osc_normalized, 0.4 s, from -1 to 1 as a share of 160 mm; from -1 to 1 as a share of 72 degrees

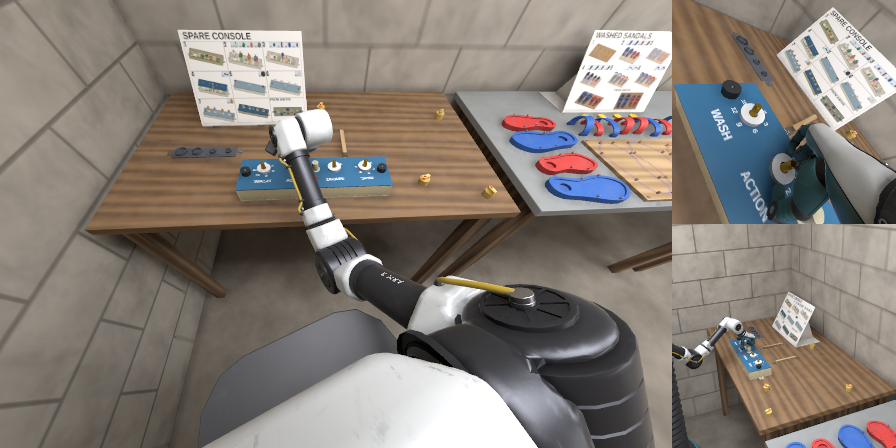R 634 -163 54, 0 0 -100, 99 15 0, 29, tips 16 16 107, 17 76 108, 7 44 65, -10 42 59, -22 41 53. Base. Head -25 52. Camera 99 -34 554, 49 -26 -83, -42 -91 3

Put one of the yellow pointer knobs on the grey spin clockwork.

[0.003, 0.002, 0.095, 0.000, 0.000, 0.000, 0.39, 0.000, 0.000, 0.000, 0.000, 0.000, 0.000, 0.000, 0.000, 0.000, 0.000, 0.000, 0.000, 0.000, 0.000, 0.000, 0.000, 0.000, 0.000, 0.000, 0.000]
